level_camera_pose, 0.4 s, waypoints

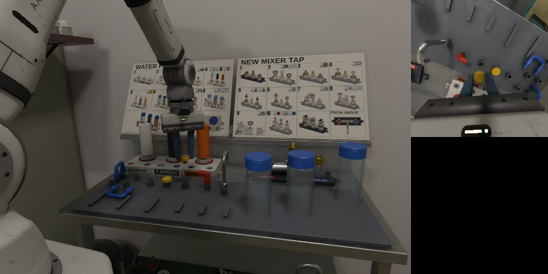R -69 237 722, 0 100 1, -97 0 -26, 26. Camera 343, -1 25 97, 100 4 0
R483559430500600501403500474026

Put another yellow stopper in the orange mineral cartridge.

R492537457500600501401500511018
